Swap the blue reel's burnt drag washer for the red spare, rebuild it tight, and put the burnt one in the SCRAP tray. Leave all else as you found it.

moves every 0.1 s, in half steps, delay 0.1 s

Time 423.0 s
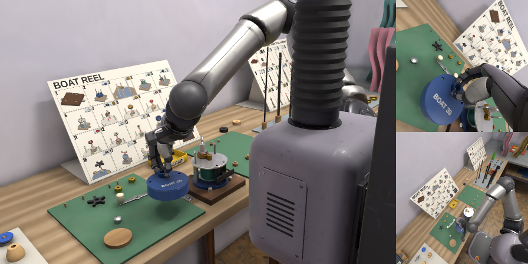C521 R478583417500600500439500580016t513525604i520553605m506553606r492536547e549506435

R523404524500486500500
R531410536500486500500
R540420545500488500500
R549438556499488498500e591536526
R556456566499488498500e591550530
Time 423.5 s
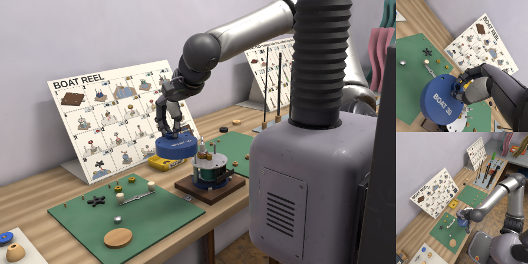C521 R484563425499600500432499573016t513525604i520553605m506553606r492536547e567506437

R560476570500486500500e590562531
R560494570502486499500e585566527
R553510561502486499500
R543522550502488499500
R531526536t502515496m499493497
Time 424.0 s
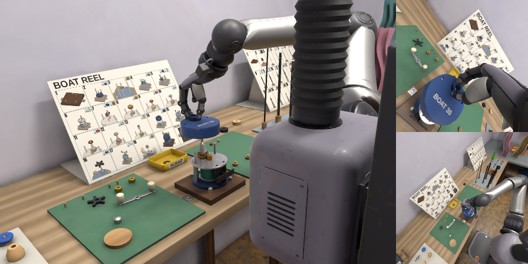C521 R496560440500600500424500566016t513525604i520553605m506553606r492536547e587519444

R521528523
R511520512
R504510503499500498500
R500502500
hold
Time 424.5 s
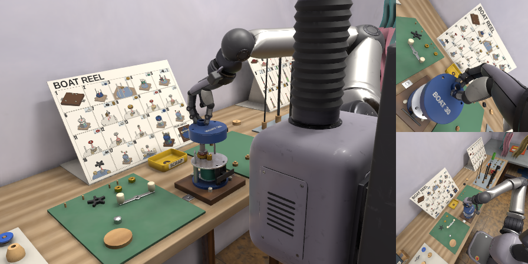C521 R500565444500600500423500564016t514525605i520554605m505553605r492536547e593526445

hold
R499508498
R499518498
R499526498
R499528498
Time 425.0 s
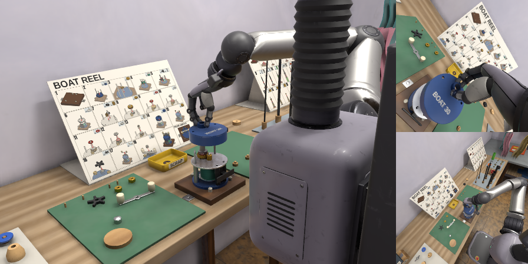C521 R500567444500600500423500564016t514525605i520554605m505553605r492536547e593527446

R499528498
R498530496t500514495i498492497
R499530498
R499526498
R499518498
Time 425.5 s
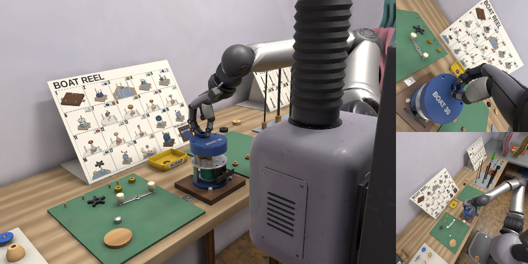C521 R500574444500600500423500564016t514525604i520553605m504553605r492536547e592528447

hold
hold
Rt499514496
hold
R499498498500498500500
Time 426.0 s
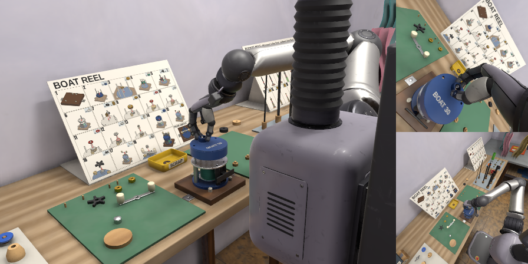C521 R500576444500600500423500564016t513525604i519553605m504553605r492536547e592529447

R497498499500488500500
R496500500500480500500
R496502500500482500500
R497502499
R499502498
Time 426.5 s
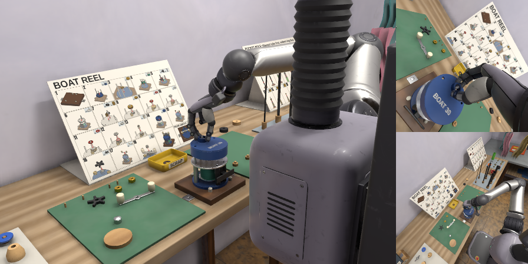C521 R500576444500600500417500556016t512525604i519553605m504553605r492536547e593531447

hold
R500502500
R498500501
R497500499
R496498497
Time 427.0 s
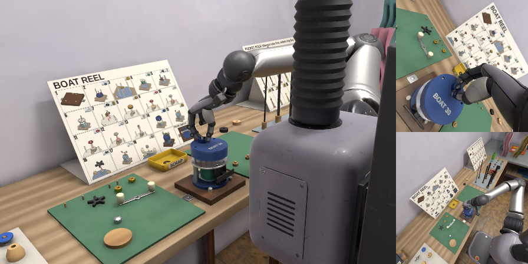C521 R500577444500600500417500556016t512525604i519553605m504553605r492536547e594531447

R497500495
hold
R500500496
hold
R504498498
hold
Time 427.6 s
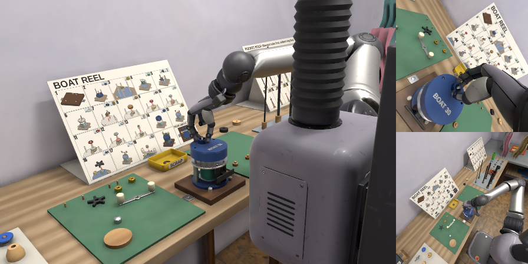C521 R500577444500600500417500556016t512525604i519553605m504553605r492536547e593531447

R501500502
hold
R496500502i499493498m501493497
hold
R496500497
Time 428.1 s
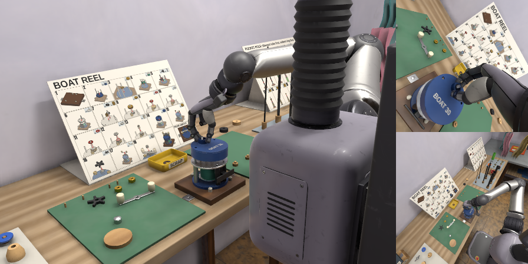C521 R500577444500600500417500556016t512525604i519553605m505553605r492536547e594531447

hold
R497500495
hold
R500500496
R501500497
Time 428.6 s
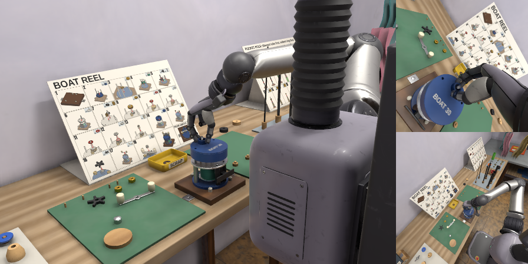C521 R500577444500600500417500556016t512524605i520553605m506553605r492536547e593531447

R502500499500496500500
R500500500500492500500
R500500500
R498500501500498500500
R498500501500506500500
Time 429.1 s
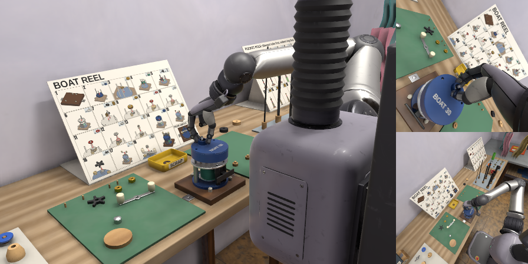C521 R500578444500600500415500553016t512524605i520553605m506553605r492536547e594532447

R497500499500512500500
R497500499500512500500
R496500497500508500500
R498500496500500500500
R498500496500494500500
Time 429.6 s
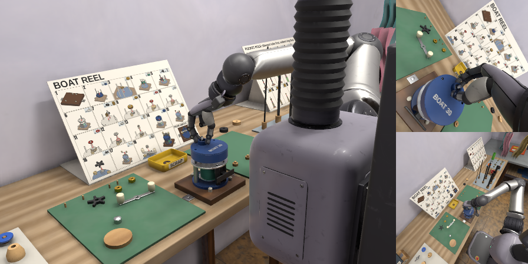C521 R500578444500600500419500558016t512524605i520553605m506553605r492536547e593531447

R501500497500488500500t501516495
R501502497500488500500
hold
R502502499500500500500
R500502500500504500500
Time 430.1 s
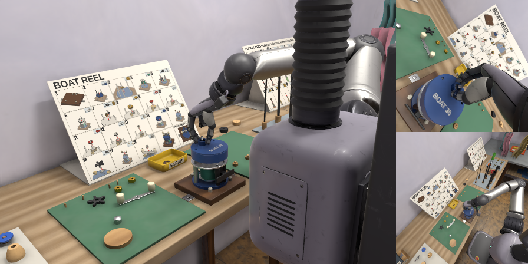C521 R500578444499600500415500553016t512525604i520553605m506553605r492536547e594532447

R498504501500506500500
R497506499
R497508499
R499512498501502497500
R497500499500500500500
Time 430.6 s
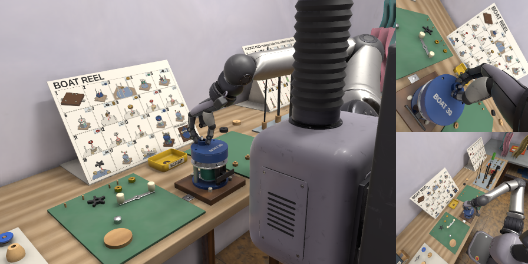C521 R500578444499600500417499555016t512525604i520553605m506553605r492536547e594532447

hold
R498500501
Rt503515496i499494499m499494498
R499500498
hold
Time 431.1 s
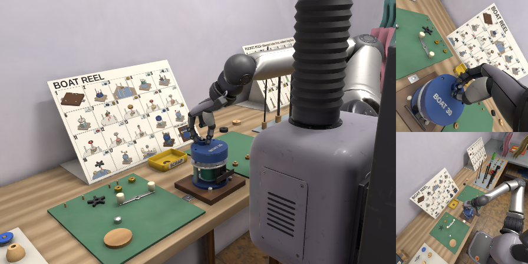C521 R500578444499600500417499555016t512525604i520553605m506553605r492536547e594532447

hold
R498490501501502497500
R498482501500504496500
hold
Rt500514495i499492497
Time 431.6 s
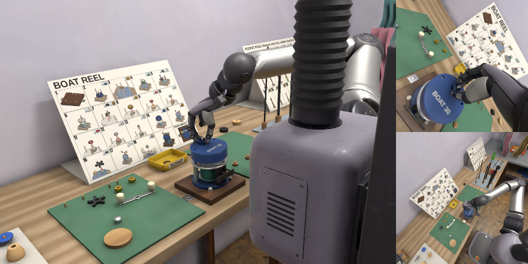C521 R500577444500600500417500556016t514525605i520554606m505553605r492536547e594531447

R499496498
hold
hold
hold
R499498498500498500500
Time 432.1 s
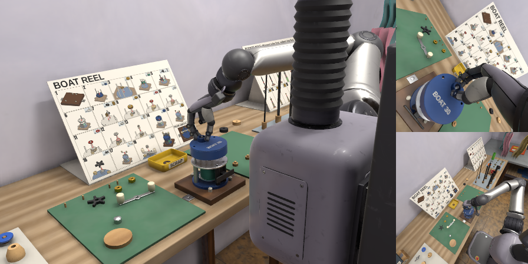C521 R500576444501600500417501557016t513525604i520554605m505553605r492536547e593530447

R500500500498496501500
R500502500496496502500
hold
R499502498
R497502499
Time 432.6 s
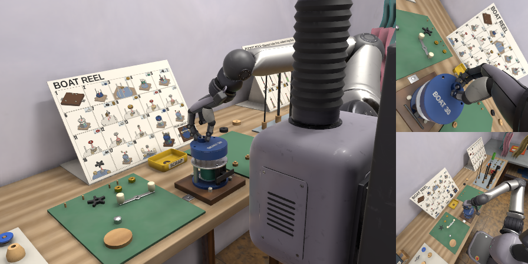C521 R500576444500600498416501555016t513525604i520554605m505553605r492536547e594531447

R497502499
hold
R496500497
R497500495
R499500494t499514496
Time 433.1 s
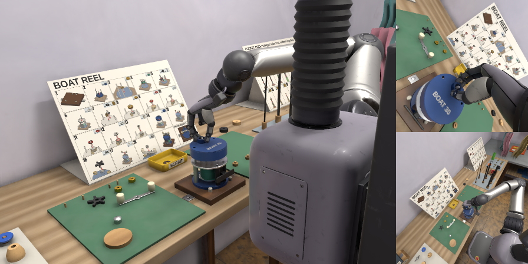C521 R500577444500600498416501555016t513525604i520554605m505553605r492536547e594531447

R502500495
R504498498
hold
R501500502
hold
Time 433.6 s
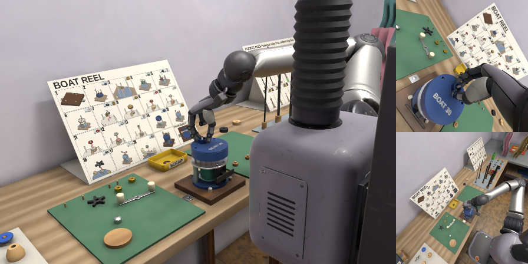C521 R500577444500600498416501555016t512525604i520553605m505553605r492536547e594531447

R499500503
R496500502t502515495i499493498
R496500500
R495500498
R496500496
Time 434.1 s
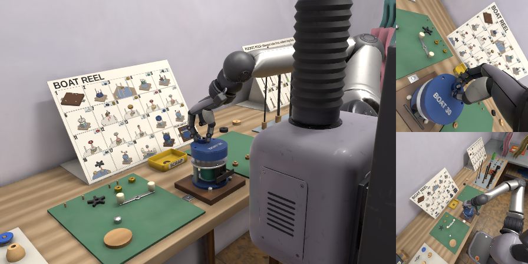C521 R500577445500600498416501555015t512525604i520553605m505553605r492536547e594532447

R497500495
R500500496
R502500495
R503500496
R502500499
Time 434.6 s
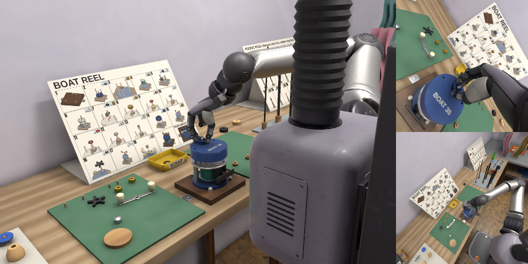C521 R500578444500600498416501555016t513525604i520553605m505553605r492536547e594531447

R501500502500496500500
R499500503500492500500
R498500501500492500500
hold
R497500499502504499500
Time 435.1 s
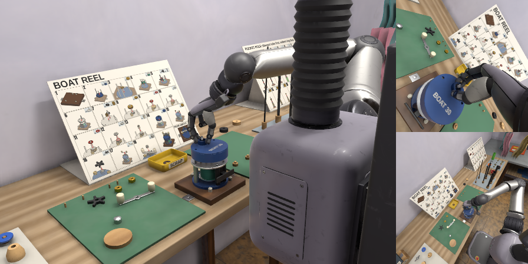C521 R500578444500600498414501552015t513525604i520553605m505553605r492536547e595532447

R496500497500510500500
R496500497500512500500
R498500496500510500500
R500500496
R500500496500498500500
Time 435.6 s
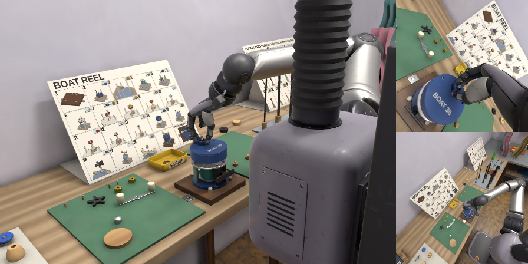C521 R500578444500600499418501557015t513525604i520553605m505553605r492536547e594531447

R501500497500490500500
R502500499500486500500
hold
R500500500
R498500501499502498500
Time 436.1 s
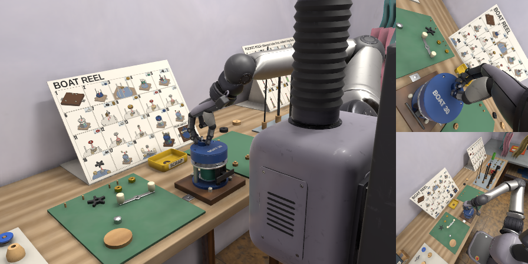C521 R500578444500600499415500552015t514526604i520554605m505553605r492536547e595532447

R497500499499506498500
R497500499500506500500
R498504496
R499506498
R499508498
